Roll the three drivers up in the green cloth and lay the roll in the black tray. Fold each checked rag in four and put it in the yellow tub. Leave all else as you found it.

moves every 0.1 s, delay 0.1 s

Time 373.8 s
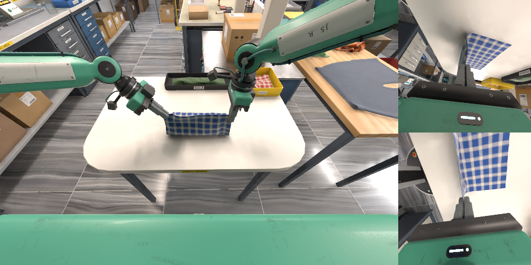C553 R533596344491599485501515599002e605495307 L476594347564576488501515599002e367532300 E500552

R503505524484500500500e504547531 L502506526484500500500
R502506521485500500500e494537526 L502507524485500500500
R501508519487500500500 L501509521487500500500
R501510518489500500500 L501512519490499500500e517522520
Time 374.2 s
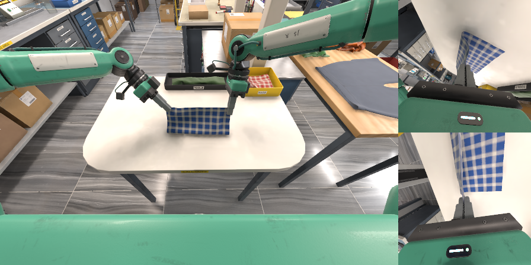C553 R533599354491593464501537593002e604511317 L477597357564571471501537593002e375536310 E500552

R501513517490500500500e488531519 L501514518492499500500e517524519
R501515516491500500500e490536519 L501517517492500501500e518524518
R502516514493500500500e489532516 L501517516493500501500e517525516
R502514512494500500500 L502515513494500500500e515522513
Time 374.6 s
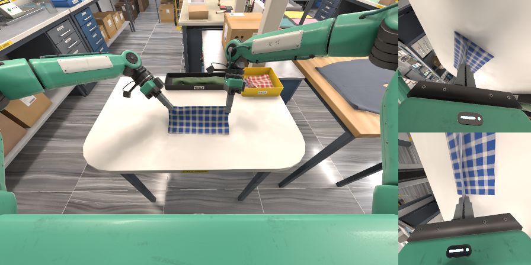C553 R534605361491587451501549587002e600523324 L477604365564567463501548588002e382546316 E500552

R500511508494500500500 L501512509495500500500e513517510
R500509506495500500500 L500510506496500500500e511516509
R501510505496500500500 L501510505496500500500e510516507
R501509505496500500500 L501509505496499500500
